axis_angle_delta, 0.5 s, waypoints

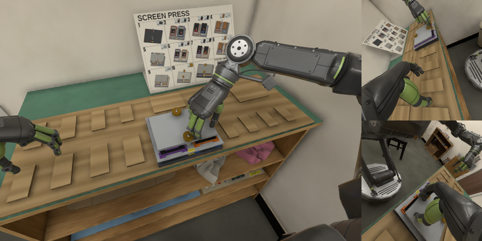R 397 -204 78, 1 1 -100, -34 94 1, 42, tips 15 17 124, 24 77 125, 7 72 124, -10 40 66, -21 40 59. L 419 221 107, 0 0 -100, -35 94 0, 70, tips 15 -5 125, 24 -89 125, 6 -90 125, -10 -40 66, -22 -39 59. Base. Head -19 46. Camera 98 -27 466, 66 -22 -72, -32 -95 0

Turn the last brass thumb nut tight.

right position: -1.3 0.6 -0.2; rotation: -0.57 0.82 -0.08 1.0; gripper: 4.8; index: 0.0 0.0 0.0; middle: 0.0 1.3 0.3; ring: 0.0 0.0 0.0; little: 0.0 0.0 0.0
left position: 0.0 0.0 0.0; thumb: 0.0 0.0 0.0; index: 0.0 0.0 0.0; middle: 0.0 0.0 0.0; ring: 0.0 0.0 0.0; little: 0.0 0.0 0.0
base: 0.0 0.0 0.0
